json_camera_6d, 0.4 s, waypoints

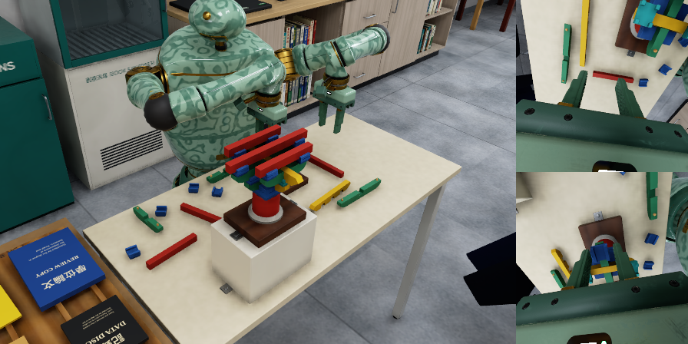R 20 -87 1288, -4 82 57, -67 -44 59, 34. L 204 -134 1295, -3 82 57, -67 -44 60, 45. Base. Camera 1642, 3 -82 -57
{"right": {"position": [0.020, -0.087, 1.288], "rotation": [-0.738, 0.357, -0.573, -0.673, -0.443, 0.592], "gripper": 0.034}, "left": {"position": [0.204, -0.134, 1.295], "rotation": [-0.738, 0.363, -0.568, -0.674, -0.437, 0.596], "gripper": 0.045}, "base": [0.000, 0.000, 0.000]}

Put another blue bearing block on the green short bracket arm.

{"right": {"position": [-0.111, -0.061, 1.246], "rotation": [-0.739, 0.366, -0.566, -0.673, -0.444, 0.592], "gripper": 0.034}, "left": {"position": [0.203, -0.133, 1.295], "rotation": [-0.738, 0.364, -0.568, -0.674, -0.437, 0.596], "gripper": 0.045}, "base": [0.000, 0.000, -0.001]}
